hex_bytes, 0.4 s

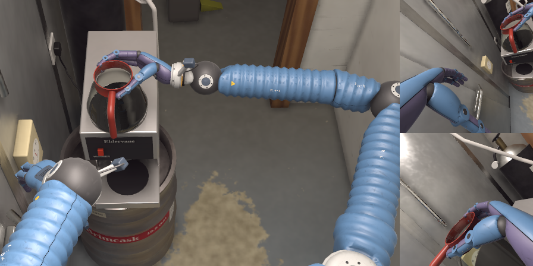R -167 1132 916, -83 0 -55, -55 -7 83, 82, tips 15 -4 145, 21 95 142, 5 91 143, -11 100 138. L -228 1033 528, 0 100 0, 74 0 -67, 116, tips 15 27 139, 23 -111 142, 6 -111 142, -11 -111 137. Camera 2331, 3 83 56, 100 -4 0

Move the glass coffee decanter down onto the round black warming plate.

82E6FE8A67B18038076F28008008008007EE8027FD7E87FE7FC7E07FF8077FD801800800801000800800800800800800800800800800800800
